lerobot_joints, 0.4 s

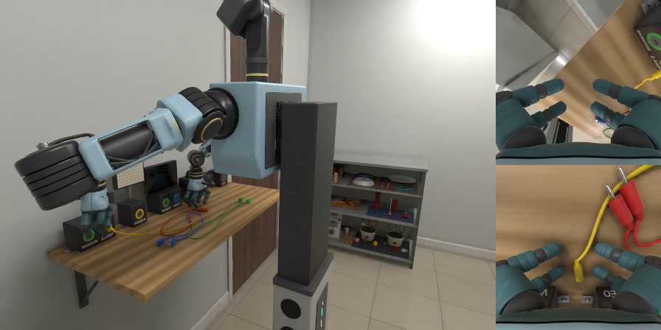R joints 85 41 -124 89 -93 53 136, 470 -230 -4, 0 0 -100, -6 100 0, 39, tips 19 -28 112, 19 28 112, -19 28 112, -19 -28 112. L joints 34 70 -50 121 -111 86 1, 383 290 101, 0 0 -100, 71 -70 0, 33, tips 19 25 109, 19 -25 109, -19 -24 109, -19 25 109. Torso joints 845. Base. Camera -341 734 472, 49 -85 -22, -87 -50 0
{"right_j1.pos": 85.4, "right_j2.pos": 40.9, "right_j3.pos": -123.7, "right_j4.pos": 88.6, "right_j5.pos": -93.4, "right_j6.pos": 53.2, "right_j7.pos": 136.2, "right_grip.pos": 35, "right_thumb_x.pos": 18.6, "right_thumb_y.pos": -27.7, "right_thumb_z.pos": 111.9, "right_index_x.pos": 18.6, "right_index_y.pos": 27.8, "right_index_z.pos": 112.0, "right_middle_x.pos": -18.6, "right_middle_y.pos": 27.7, "right_middle_z.pos": 112.0, "right_ring_x.pos": -18.6, "right_ring_y.pos": -27.7, "right_ring_z.pos": 112.0, "left_j1.pos": 34.2, "left_j2.pos": 70.3, "left_j3.pos": -50.1, "left_j4.pos": 121.2, "left_j5.pos": -111.4, "left_j6.pos": 86.4, "left_j7.pos": 0.6, "left_grip.pos": 30, "left_thumb_x.pos": 18.6, "left_thumb_y.pos": 24.6, "left_thumb_z.pos": 109.3, "left_index_x.pos": 18.6, "left_index_y.pos": -24.7, "left_index_z.pos": 108.9, "left_middle_x.pos": -18.6, "left_middle_y.pos": -24.2, "left_middle_z.pos": 109.3, "left_ring_x.pos": -18.6, "left_ring_y.pos": 25.1, "left_ring_z.pos": 109.4, "t1.pos": 845.1, "forward.pos": 0.0, "left.pos": 0.0, "turn_left.pos": 0.0}

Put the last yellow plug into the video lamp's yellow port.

{"right_j1.pos": 84.8, "right_j2.pos": 40.5, "right_j3.pos": -123.7, "right_j4.pos": 87.8, "right_j5.pos": -93.3, "right_j6.pos": 52.8, "right_j7.pos": 136.0, "right_grip.pos": 27, "right_thumb_x.pos": 18.6, "right_thumb_y.pos": -22.5, "right_thumb_z.pos": 108.8, "right_index_x.pos": 18.6, "right_index_y.pos": 22.4, "right_index_z.pos": 108.8, "right_middle_x.pos": -18.6, "right_middle_y.pos": 22.4, "right_middle_z.pos": 108.9, "right_ring_x.pos": -18.6, "right_ring_y.pos": -22.4, "right_ring_z.pos": 108.8, "left_j1.pos": 34.3, "left_j2.pos": 70.2, "left_j3.pos": -50.1, "left_j4.pos": 121.2, "left_j5.pos": -111.4, "left_j6.pos": 86.5, "left_j7.pos": 0.6, "left_grip.pos": 30, "left_thumb_x.pos": 18.6, "left_thumb_y.pos": 24.6, "left_thumb_z.pos": 109.2, "left_index_x.pos": 18.6, "left_index_y.pos": -25.1, "left_index_z.pos": 109.0, "left_middle_x.pos": -18.6, "left_middle_y.pos": -24.1, "left_middle_z.pos": 109.3, "left_ring_x.pos": -18.6, "left_ring_y.pos": 25.3, "left_ring_z.pos": 109.5, "t1.pos": 844.9, "forward.pos": 0.1, "left.pos": 0.0, "turn_left.pos": 0.0}
